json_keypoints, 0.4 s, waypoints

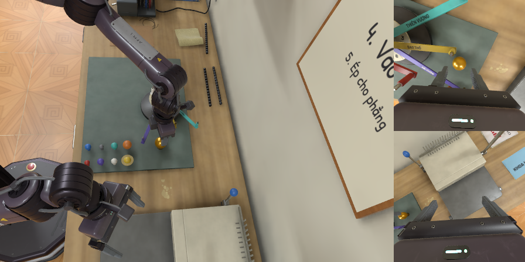R 596 -126 281, 48 -5 -88, -10 -99 0, 110. L 583 232 101, 0 0 -100, 53 -85 0, 55. Base. Camera 672 -252 984, 3 52 -85, 96 22 16
{"right": {"points": [539.4, -119.1, 386.2, 603.2, -61.0, 280.6, 589.6, -190.2, 281.1]}, "left": {"points": [583.1, 232.0, 221.2, 603.1, 200.1, 101.3, 563.0, 263.8, 101.2]}, "base": [0.0, 0.0, 0.000]}

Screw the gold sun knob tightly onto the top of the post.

{"right": {"points": [539.3, -119.0, 386.2, 603.2, -60.9, 280.4, 589.6, -190.2, 281.1]}, "left": {"points": [584.7, 232.4, 169.6, 604.4, 200.5, 49.6, 564.5, 264.3, 49.7]}, "base": [0.1, -0.1, 0.000]}
